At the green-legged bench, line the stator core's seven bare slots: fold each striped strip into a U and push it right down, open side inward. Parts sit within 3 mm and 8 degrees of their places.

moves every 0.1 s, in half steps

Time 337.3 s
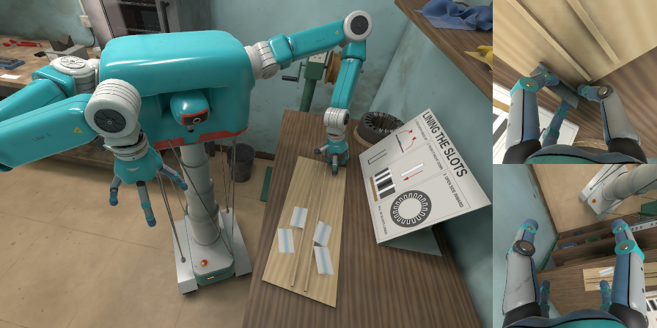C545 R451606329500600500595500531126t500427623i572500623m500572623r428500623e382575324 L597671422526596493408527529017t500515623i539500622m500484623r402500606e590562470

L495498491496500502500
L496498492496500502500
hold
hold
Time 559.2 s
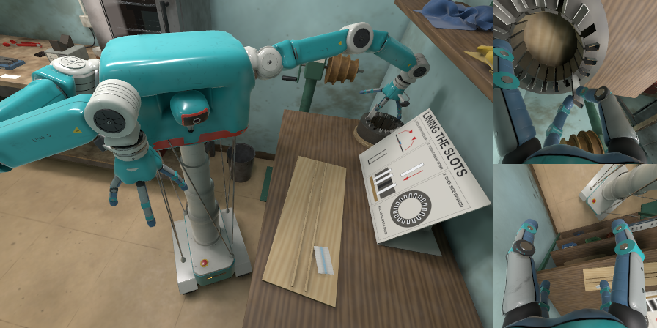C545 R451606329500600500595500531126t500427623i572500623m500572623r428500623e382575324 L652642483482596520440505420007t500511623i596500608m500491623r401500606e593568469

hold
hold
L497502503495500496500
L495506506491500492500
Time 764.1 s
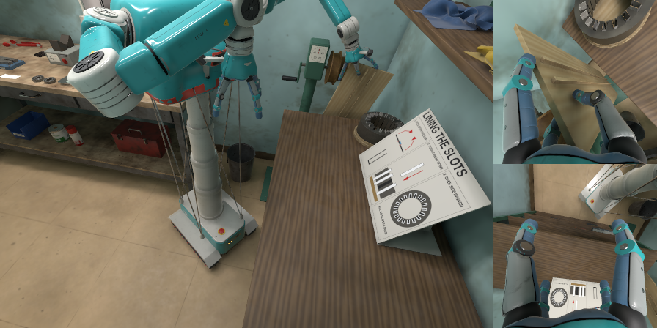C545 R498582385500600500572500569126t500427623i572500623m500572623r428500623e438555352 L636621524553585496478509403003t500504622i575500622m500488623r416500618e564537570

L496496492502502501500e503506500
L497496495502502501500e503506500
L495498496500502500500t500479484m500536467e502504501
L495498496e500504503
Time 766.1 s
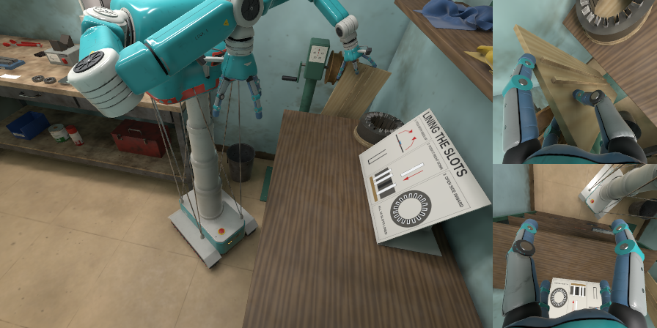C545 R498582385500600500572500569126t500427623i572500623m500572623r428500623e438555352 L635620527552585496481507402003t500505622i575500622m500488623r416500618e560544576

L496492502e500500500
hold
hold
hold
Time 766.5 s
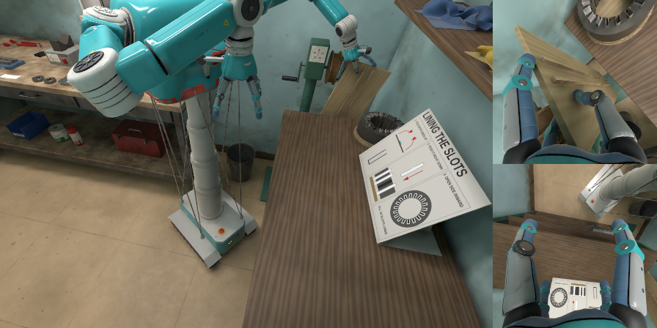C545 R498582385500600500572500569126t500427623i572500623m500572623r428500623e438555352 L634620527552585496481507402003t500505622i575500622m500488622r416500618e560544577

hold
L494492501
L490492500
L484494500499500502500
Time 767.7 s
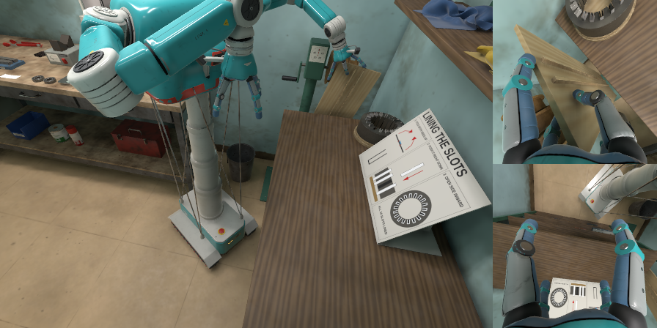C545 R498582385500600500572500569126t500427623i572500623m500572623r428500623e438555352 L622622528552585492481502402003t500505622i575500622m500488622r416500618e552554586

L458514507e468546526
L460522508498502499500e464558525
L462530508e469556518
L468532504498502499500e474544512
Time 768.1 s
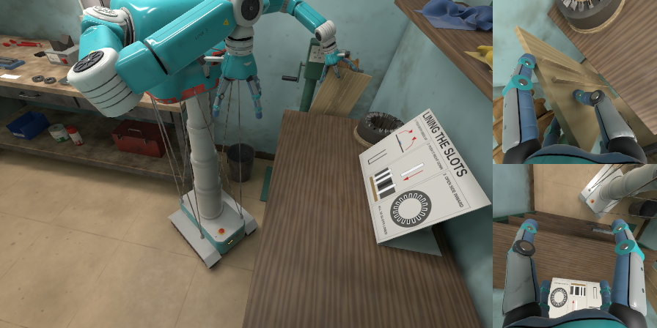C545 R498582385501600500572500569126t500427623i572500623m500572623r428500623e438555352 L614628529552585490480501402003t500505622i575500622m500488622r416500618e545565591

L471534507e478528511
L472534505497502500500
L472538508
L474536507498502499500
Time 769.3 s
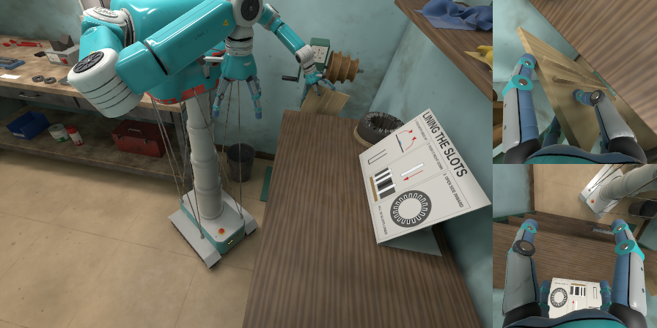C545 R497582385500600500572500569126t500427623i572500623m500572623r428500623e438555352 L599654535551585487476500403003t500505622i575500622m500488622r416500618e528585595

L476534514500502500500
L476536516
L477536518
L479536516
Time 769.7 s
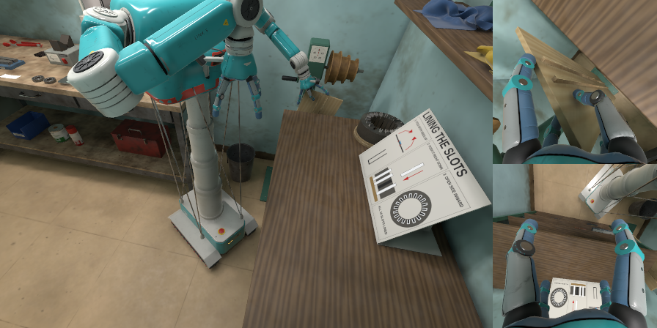C545 R498582385500600500572500569126t500427623i572500623m500572623r428500623e438555352 L594665538551585487476500403003t500505622i575500622m500488622r416500618e522590595

L479536516
L479534516e481514497
L480536517e483512499
L480536517
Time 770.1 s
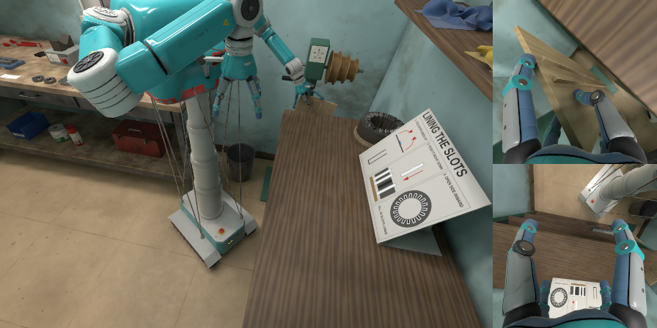C545 R498582385501600500572500569126t500427623i572500623m500572623r428500623e438555352 L590674542551585487476500403003t500505622i575500622m500488622r416500618e518593594

L480536517
L480534517
L482534516
L483534517
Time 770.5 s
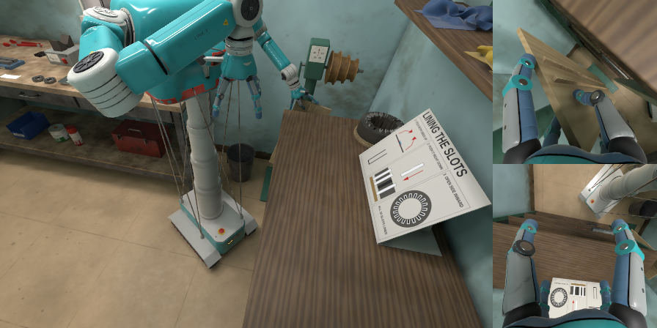C545 R498582385501600500572500569126t500427623i572500623m500572623r428500623e438555352 L586683546551585487476500403003t500505622i575500622m500488622r416500618e513598593

L484530516
L486526514
L488522514
L490518512
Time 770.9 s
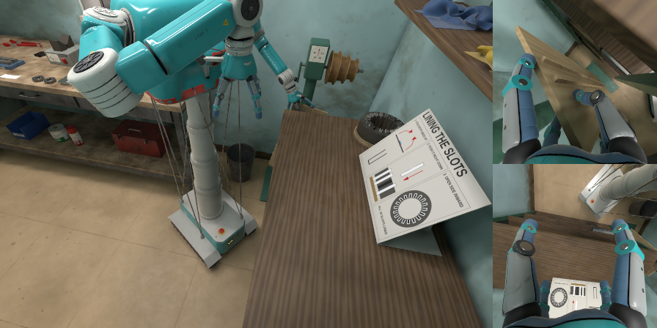C545 R498582385501600500572500569126t500427623i572500623m500572623r428500623e438555352 L584690549551585487476500403003t500505622i575500622m500488622r416500618e510601591

L491516511
L492514509e500504497
L494508508
L495504506
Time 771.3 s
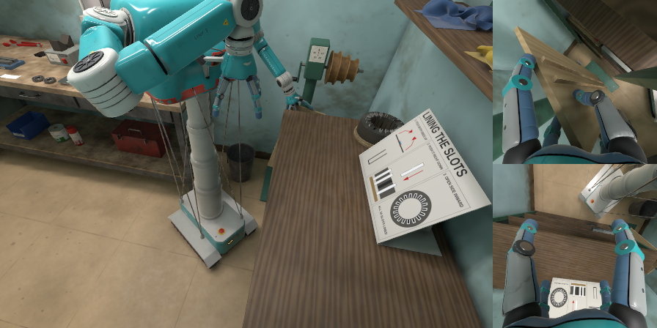C545 R498582385501600500572500569126t500427623i572500623m500572623r428500623e438555352 L582694551551585487476500403003t500505622i575500622m500488622r416500618e510602591

L496502505
hold
hold
hold
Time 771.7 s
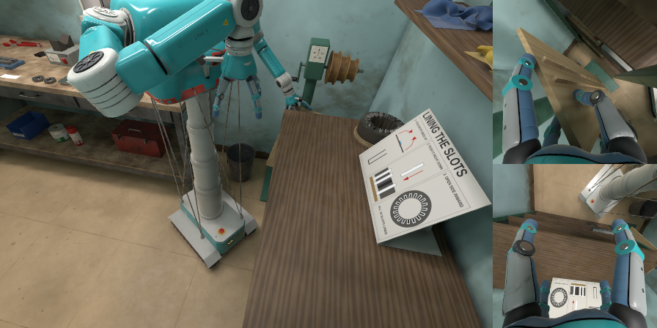C545 R498582385501600500572500569126t500427623i572500623m500572623r428500623e438555352 L582695552551585487476500403003t500505622i575500622m500488622r416500618e509603590

hold
Lt500478483m500535469
L498494499
hold
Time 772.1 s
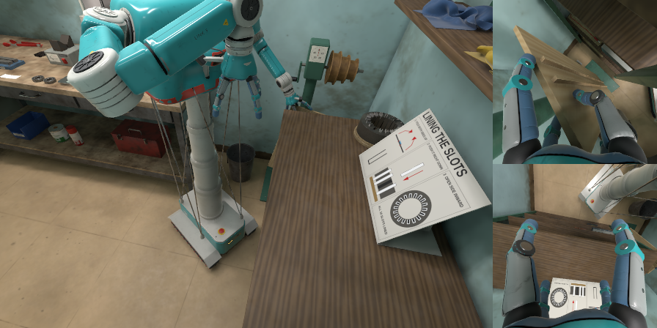C545 R498582385501600500572500569126t500427623i572500623m500572623r428500623e438555352 L582695551551585487476500403003t500505622i575500622m500488622r416500618e509603590

hold
hold
R493498502 L502496501
R485498503e488490495 L505496504
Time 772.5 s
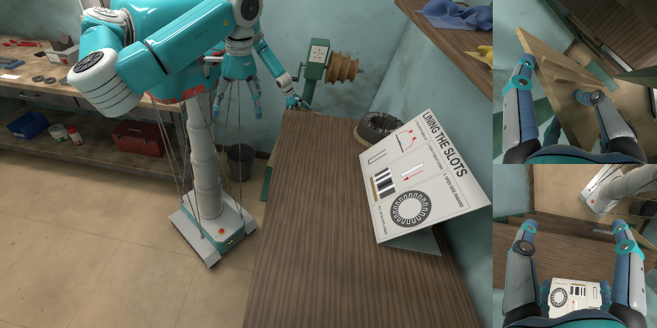C545 R497582385501600500572500569126t500427623i572500623m500572623r428500623e438555352 L582696551551585487476500403003t500505622i575500622m500488622r416500618e510603590

R466498506e471478489 L506496505500500497500
R451496509e457470485 L505496504
R441498511e452470486 L503498505
R444498511e452470489 L503498505
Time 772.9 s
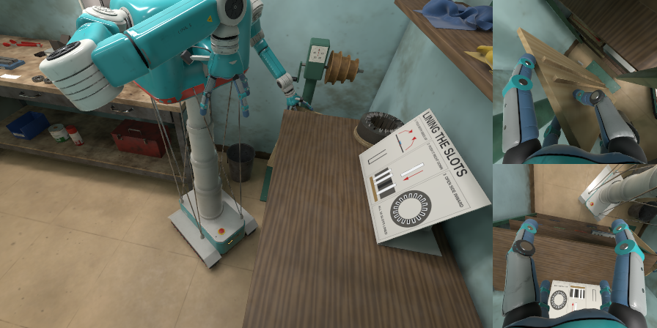C545 R488582387501600500572500569126t500427623i572500623m500572623r428500623e430550349 L584696552552584487476500403003t500505622i575500622m500488622r416500618e510603590

R462496508e464470493 L506496505
R481498505e478476498 L505496504500500497500
R490498502e490488500
Re496498499 L499496502
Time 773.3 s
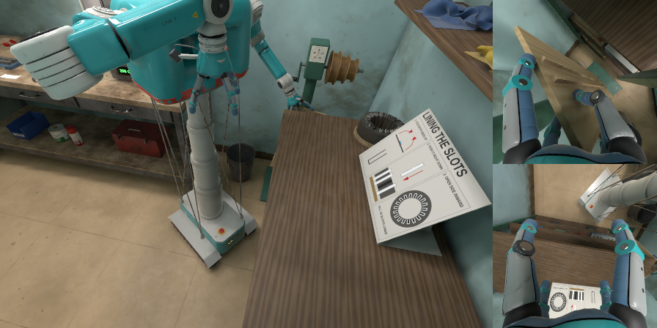C545 R483582388501600500572500569126t500427623i572500623m500572623r428500623e424545348 L585697553553584487476500403003t500505622i575500622m500488622r416500618e511604590

hold
R500498500
hold
R500502500 L498498499e497508500
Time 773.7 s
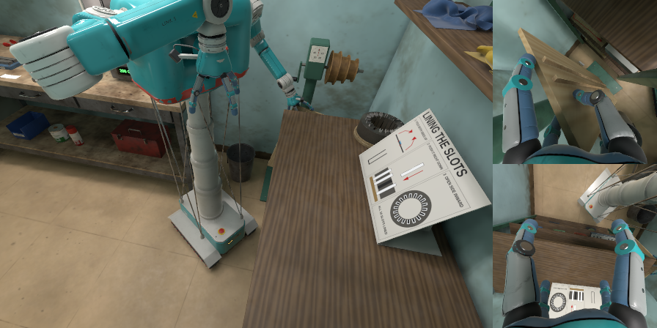C545 R483582388501600500572500569126t500427623i572500623m500572623r428500623e424545348 L585697553553584487476500403003t500505622i575500622m500488622r416500618e511604589

R497510500e503522500 L498506499e487520497
R497520500e503534500 L499516502e480534493
R498530499e503540500 L499526502e478544492
R498538499e501546498 L500534500e479554491
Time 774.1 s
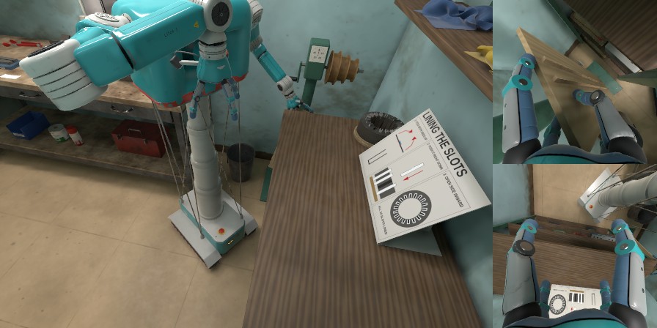C545 R483587388500600500572500569126t500427623i572500623m500572623r428500623e425551348 L585702553553584487476500403003t500505622i575500622m500488622r416500618e508611588

R499546502e501552498 L498542499500502500500e481558489
R499550502e501554498 L498546499e482560487
R498548499e501552498 L497542500e485556490
R497542500e501548498 L499536502e488550493
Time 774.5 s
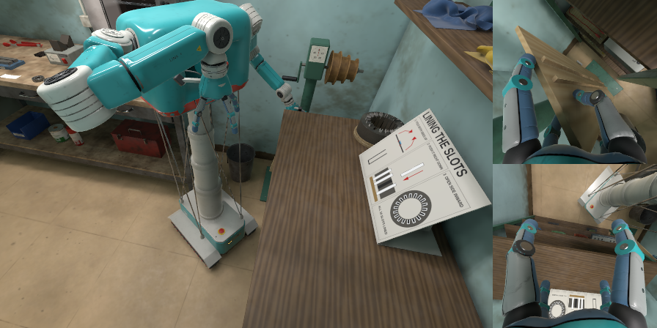C545 R483598388501600500572500569126t500427623i572500623m500572623r428500623e425562347 L585712553553584487475500403003t500505622i575500622m500488622r416500618e505624585

R497536500e503542500 L499532502e488546495
R499536502e503542500 L500532500e488546495
R500538500e501544498 L497536500e489548494
R498538499e501544498 L497534500e491546495
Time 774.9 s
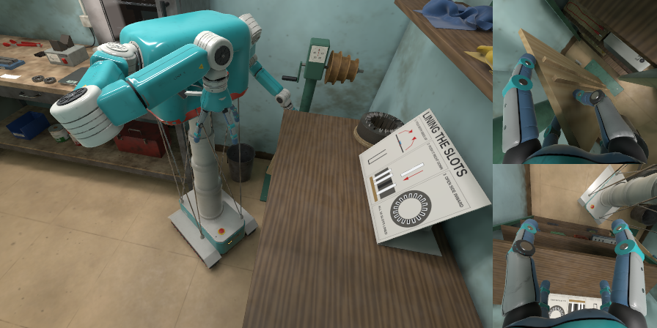C545 R483607388501600500572500569126t500427623i572500623m500572623r428500623e425572347 L585721553553584486475500403003t500505622i575500622m500488622r416500618e503634584

R497540500e501546498 L497536500e491546495
R497538500e501544498 L500534500e491546495
R499540502e501544498 L500536500e491548492
R498538499e501542498 L498534499e489546494
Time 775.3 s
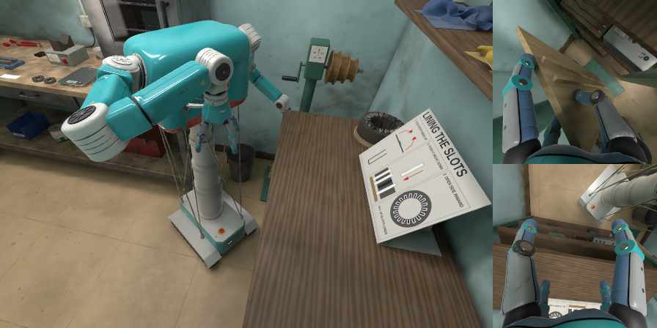C545 R483615388501600500572500569126t500427623i572500623m500572623r428500623e426581347 L585730553553584487475500403003t500505622i575500622m500488622r416500618e501644583

R498538499e501544498 L497532500e491544495
R498538499e501544498 L499532502e491544495
R499536502e503542500 L499534502e491544495
R499538502e503544500 L497534500e492546494
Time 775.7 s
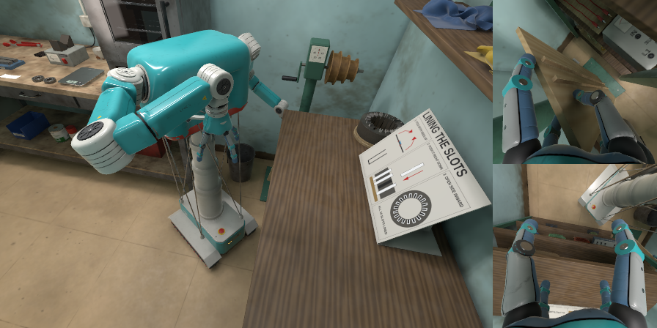C545 R483624388501600500572500569126t500427623i572500623m500572623r428500623e426591347 L585739553553584487475500403003t500505622i575500622m500488622r416500618e500654581

R499538502e501544498 L498534499e492546494
R497540500e501546498 L500536500e491548492
R498540499e501546498 L500536500e491548492
R498540499e501546498 L500536500e491548492
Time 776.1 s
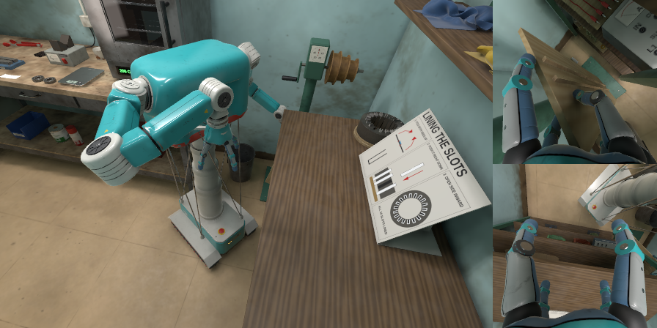C545 R483633388501600500572500569126t500427623i572500623m500572623r428500623e426600347 L585748553552584487475500403003t500505622i575500622m500488622r416500618e498665580

R498540499e503546497 L498536499e491550490
R499540502e504546498 L497536500e489550488
R499534502e504542498 L499530502e488548490
R497526500e504538498 L500522500e488544493
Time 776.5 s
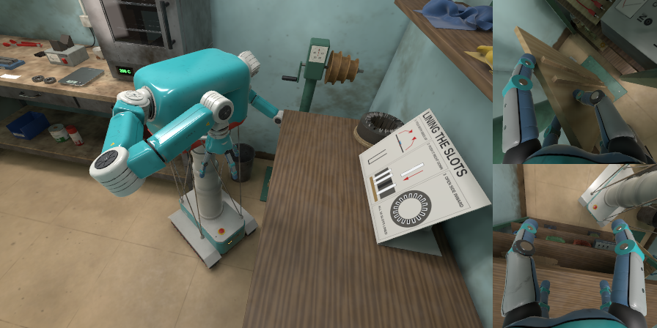C545 R483642388501600500572500569126t500427623i572500623m500572623r428500623e427610346 L585757553552584487475500403003t500505622i575500622m500488622r416500618e496675577

R498516499e504528498 L500512500e486534491
Le491522490
R499500502 L498496499
L498496499
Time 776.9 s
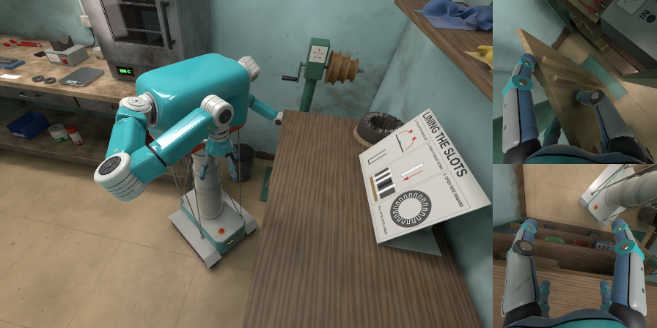C545 R483644388501600500572500569126t500427623i572500623m500572623r428500623e428613346 L585759553552584487475500403003t500505622i575500622m500488622r416500618e494681576

hold
hold
hold
R498500499
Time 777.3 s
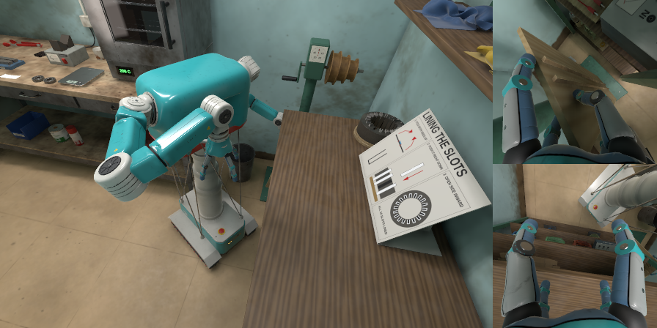C545 R483644388501600500572500569126t500427623i572500623m500572623r428500623e428613346 L585759553553584487475500403003t500505622i575500622m500488622r416500618e494681575

R498504499503502500500 Lt500477482
R498508496503504500500
R498514493504506498500
R498520490507508498500
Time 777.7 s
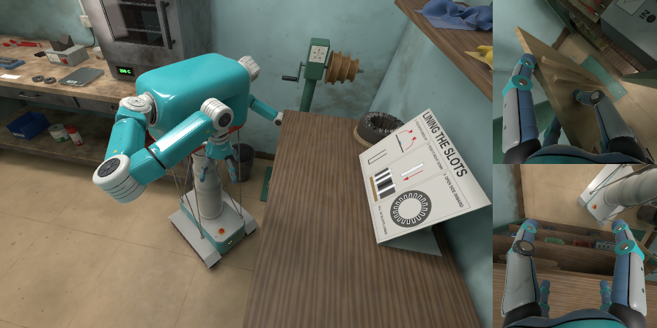C545 R483647387501600502574498567126t500427623i572500623m500572623r428500623e426615346 L585759553553584487475500403003t500505622i575500622m500488622r416500618e494681575

R496528486510510498500e478536495
R494534485511512499500e475544495
R491542482513514497500e467548496
R491546480513516497500e461548496
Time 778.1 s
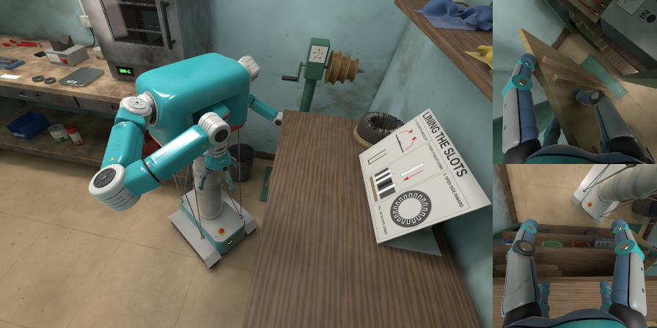C545 R482654384503599510580492560126t500427623i572500623m500572623r428500623e421624345 L585759553552584487475500403003t500505622i575500622m500488622r416500618e494680575

R487552479513518497500e454552499
R484558476513522497500e449552502
R479564475514524499500e444556505
R472568474513524500500e440556510
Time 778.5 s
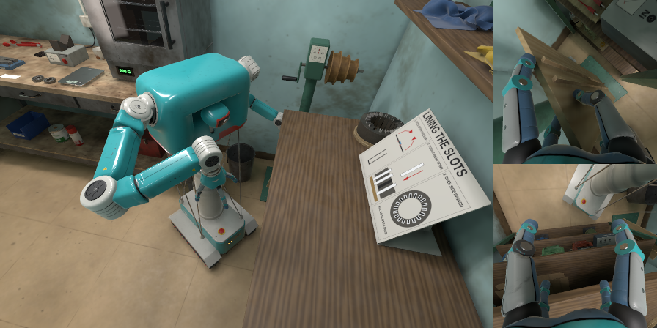C545 R479667379507598519588485545126t500427623i572500623m500572623r428500623e410635345 L585759553553584487475500403003t500505622i575500622m500488622r416500618e494680575

R466572475511526499500e433554515
R459576474510528500500e429552519
R452582473509528502500e426548524
R446582474507528504500e422544529
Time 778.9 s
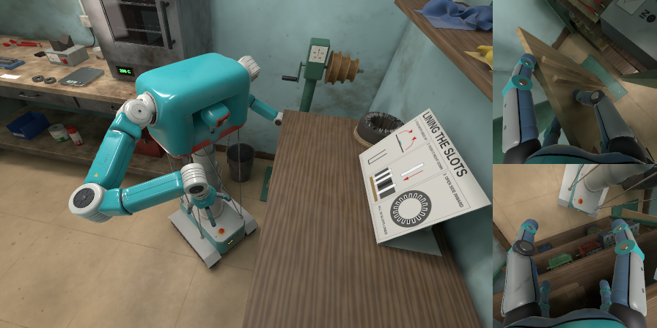C545 R471684373510596526595483525126t500427623i572500623m500572623r428500623e395646349 L585759553553584487475500403003t500505622i575500622m500488622r416500618e495680575

R438582477506528505500e421538533
R430584481505528507500e418532536
R422582484504528508500e418524539
R415580487501526508500e420516543
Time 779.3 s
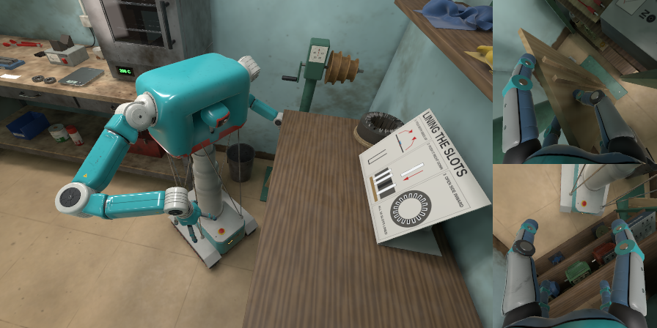C545 R456702369511596527599487504126t500427623i572500623m500572623r428500623e378653356 L585759553552584487475500403003t500505622i575500622m500488622r416500618e494681575

R410576490500524510500e422508544
R404570496498524512500e426502545
R402566499497522513500e430498546
R399558502497518513500e435488544
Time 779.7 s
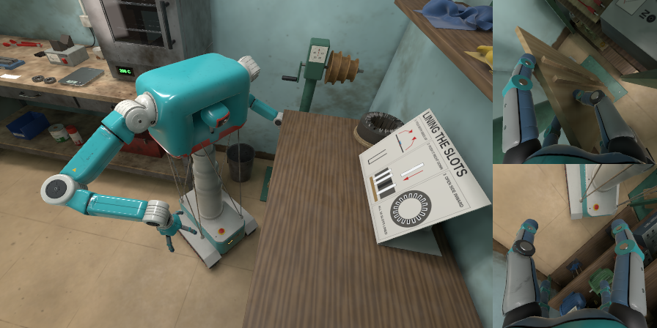C545 R439717367509596525599494488126t500427623i572500623m500572623r428500623e361654366 L585759553553584487475500403003t500505622i575500622m500488622r416500618e494680575

R398552507497516513500e439482543
R399546509496514515500e446480541
R402540512496512515500e451480540
R405532514496510515500e457476537
